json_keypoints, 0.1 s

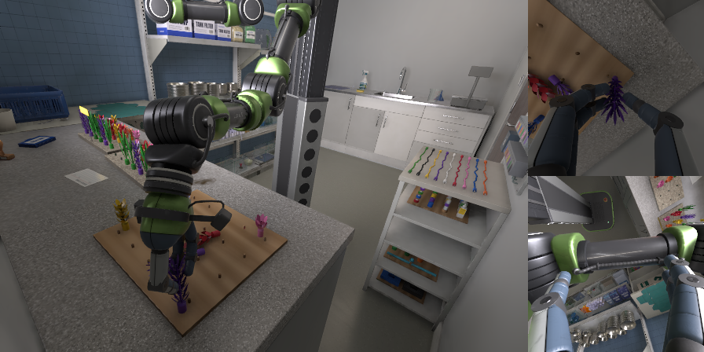R 258 -221 1550, 0 0 -100, 100 0 0, 126, tips 0 -75 146, 12 74 147, -12 74 147. L 551 722 1004, 0 0 -100, 50 86 0, 17, tips 0 18 144, 12 -17 146, -12 -17 146. Base. Camera 558 1020 1324, -40 -80 -45, -91 41 6
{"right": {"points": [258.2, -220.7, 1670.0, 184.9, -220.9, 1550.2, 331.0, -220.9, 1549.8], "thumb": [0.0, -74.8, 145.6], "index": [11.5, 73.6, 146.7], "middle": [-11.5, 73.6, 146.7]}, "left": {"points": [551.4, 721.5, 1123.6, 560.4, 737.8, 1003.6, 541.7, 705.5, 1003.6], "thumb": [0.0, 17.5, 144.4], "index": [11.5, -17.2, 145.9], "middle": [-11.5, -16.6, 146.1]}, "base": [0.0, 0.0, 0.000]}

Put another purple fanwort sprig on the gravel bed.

{"right": {"points": [258.1, -220.8, 1670.0, 184.9, -220.8, 1550.1, 331.0, -220.8, 1549.9]}, "left": {"points": [551.5, 720.4, 1132.6, 556.7, 730.2, 1012.6, 545.5, 710.9, 1012.6], "thumb": [0.0, 13.1, 142.6], "index": [11.5, -13.0, 145.0], "middle": [-11.5, -12.7, 145.1]}, "base": [0.0, -0.1, 0.000]}
